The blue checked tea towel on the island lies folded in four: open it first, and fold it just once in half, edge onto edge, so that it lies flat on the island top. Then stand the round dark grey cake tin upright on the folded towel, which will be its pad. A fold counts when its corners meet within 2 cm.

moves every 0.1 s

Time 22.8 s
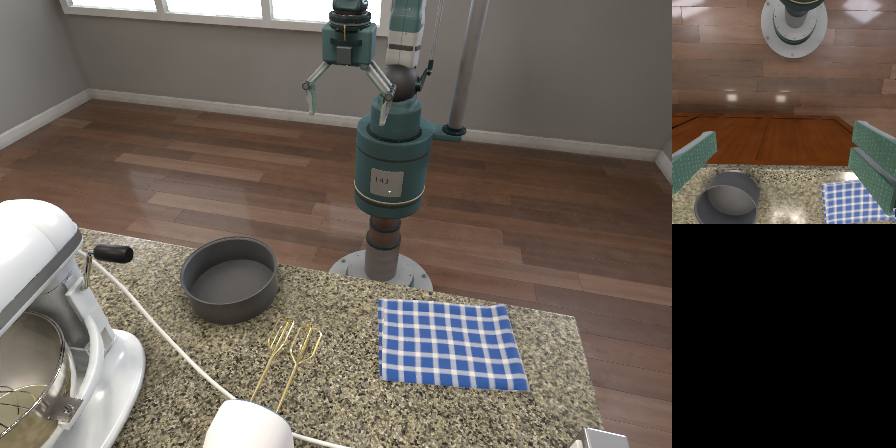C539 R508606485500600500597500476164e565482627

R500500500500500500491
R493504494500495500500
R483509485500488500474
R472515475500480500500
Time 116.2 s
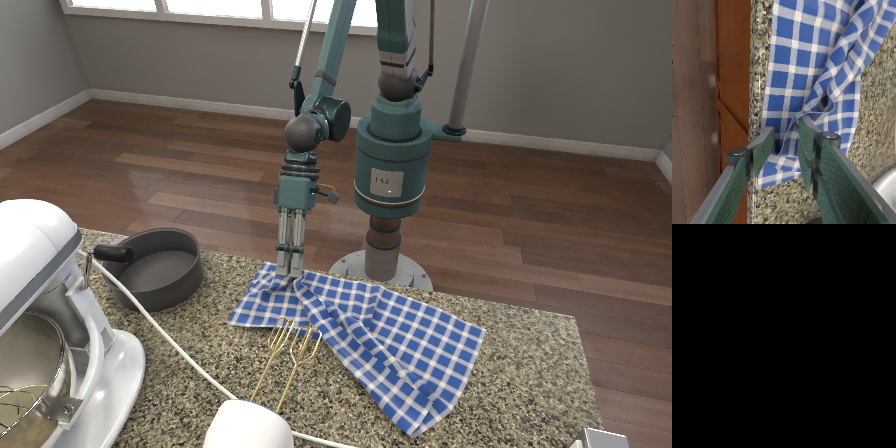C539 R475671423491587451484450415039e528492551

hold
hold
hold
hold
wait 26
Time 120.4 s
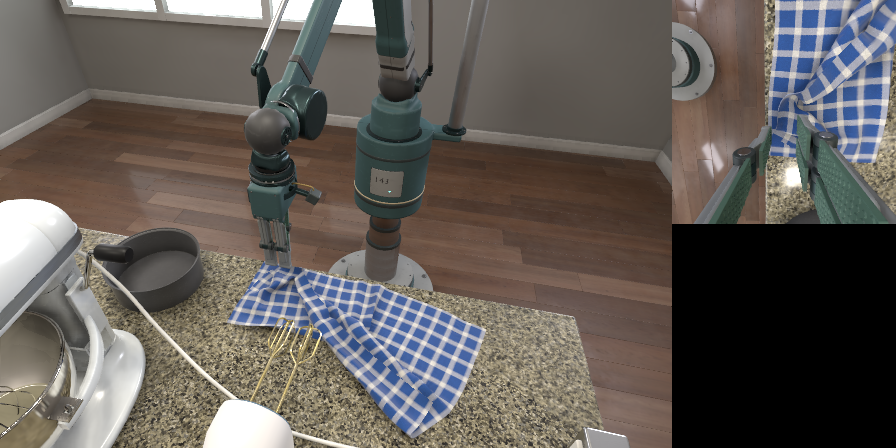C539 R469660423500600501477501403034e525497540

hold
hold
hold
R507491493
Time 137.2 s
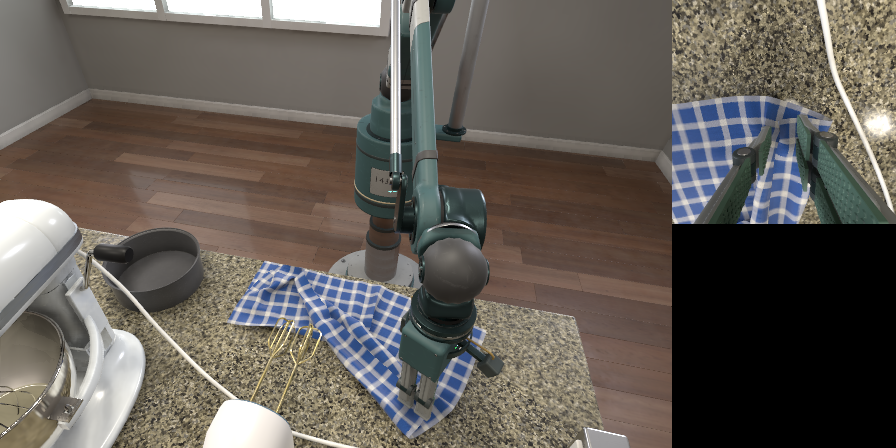C539 R538669341501600501436501423034e548534489

R499513497502495499500
R500510499501498500495
R499506499
R499502499500500500493
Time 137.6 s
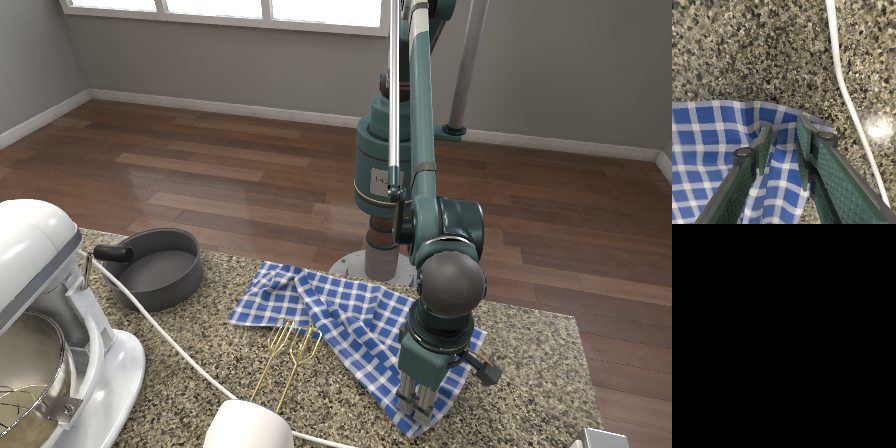C539 R538672341501600502439502421034e547537487

R498502499500500499490
R499502499
R500501500501500500497
hold
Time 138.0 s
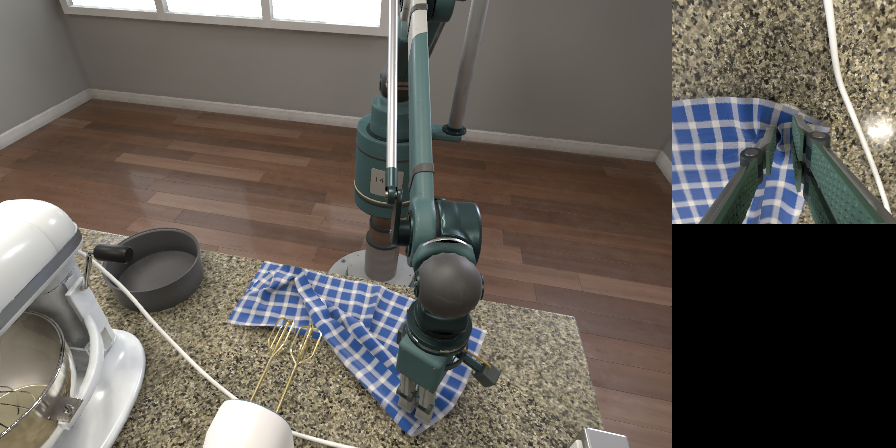C539 R538672340502600502439503421021e547537487

hold
R500502500
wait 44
R500501500501500500497
R499501499504500497500
R498501498507500494493
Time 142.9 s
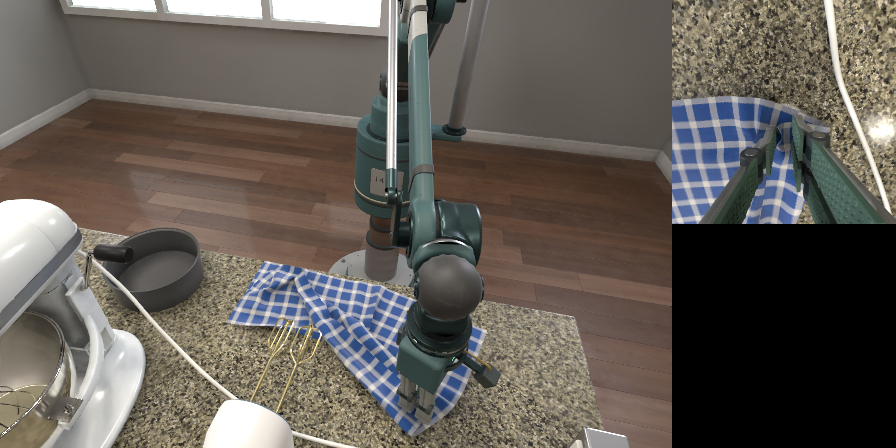C539 R538672340503600504439505421021e546539485

R497502496511500492500
R497502495513500490500
R498502496509500493500
R499502499504500497497
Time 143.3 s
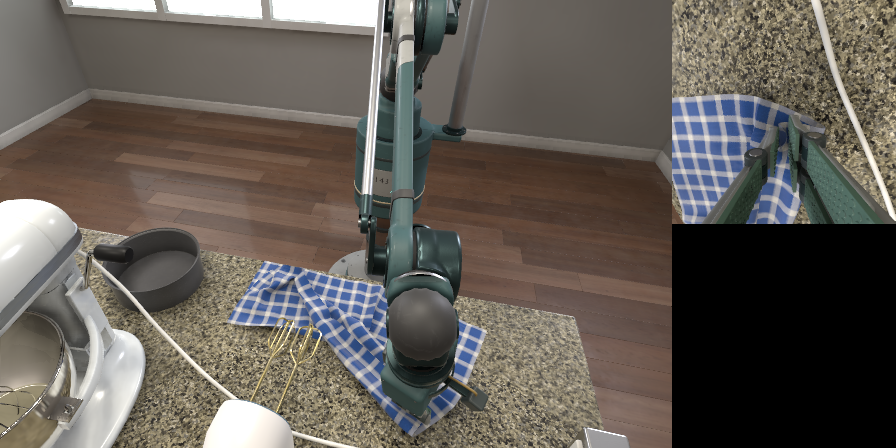C539 R536672339515597519441524423014e542551477

hold
R500502500
hold
R500502500
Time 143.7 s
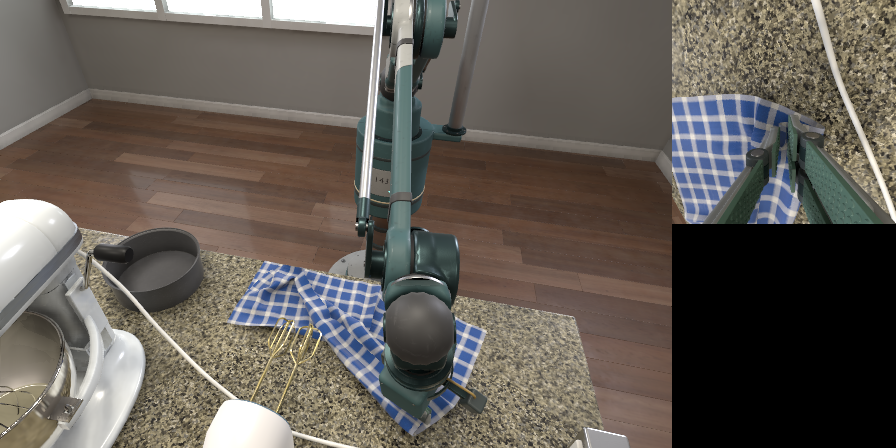C539 R536672339515597519441525423011e541552477

hold
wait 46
R499500498501501500497
R498499497501501499495
R498499498501500499495
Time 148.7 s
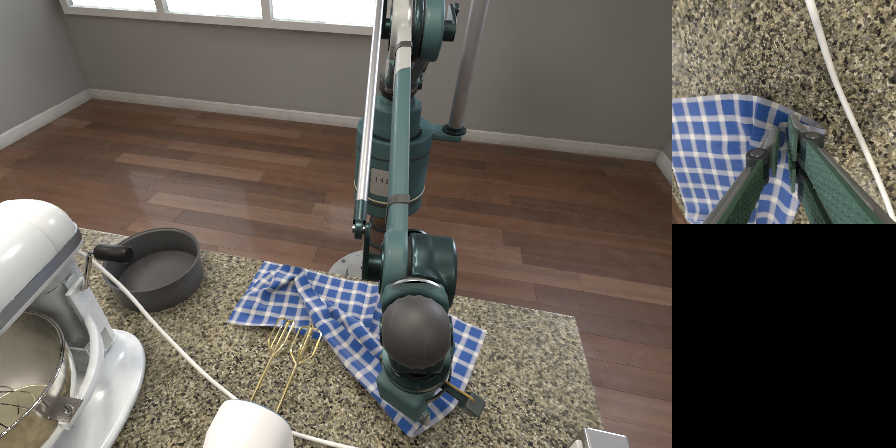C539 R536671338516597520441526424011e541554476

hold
hold
R500500500500500500495
hold
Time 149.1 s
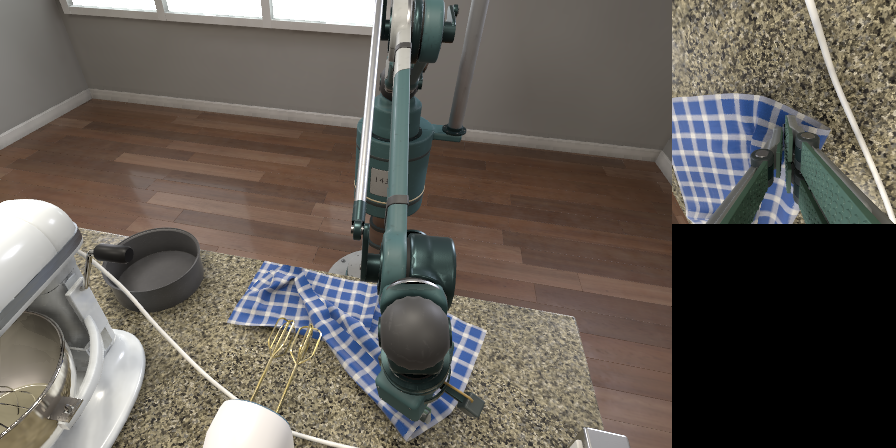C539 R536671338516596521441526424002e541554476

hold
hold
R501499500
R501496500
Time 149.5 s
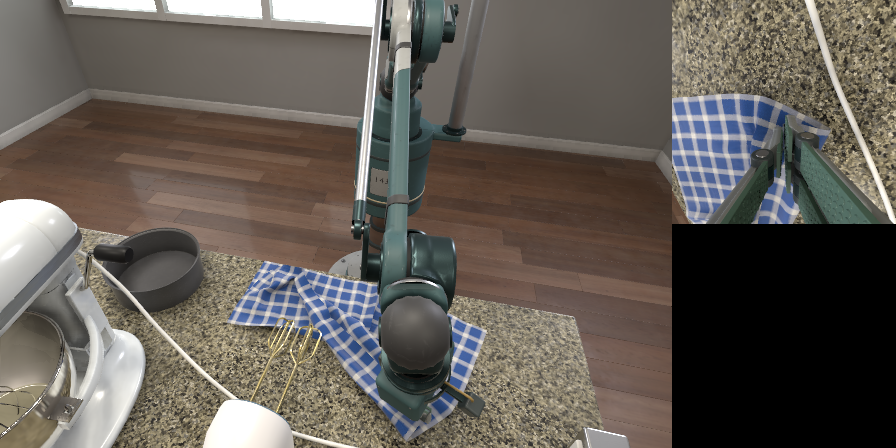C539 R536671338516596521441526424002e541554476

R500492500
R499487500
R500484500
R500482500
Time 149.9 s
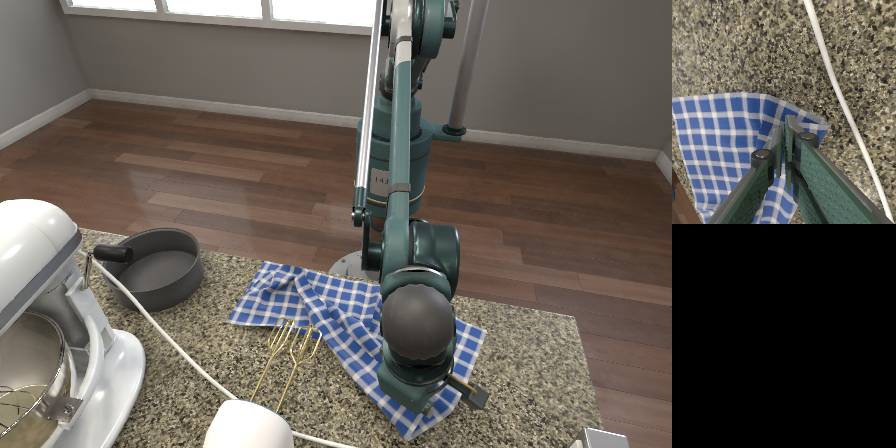C539 R536665338516596521441526424002e541552477

R500483500
R500490500
hold
R500500500
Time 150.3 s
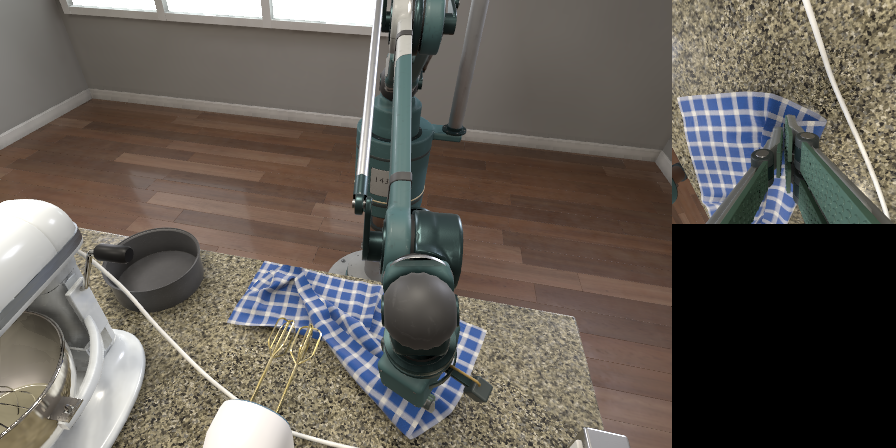C539 R536661338516596521441526424002e541551478

hold
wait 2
R506494510496499503500
R513488521493499505500
R517484528490499507500
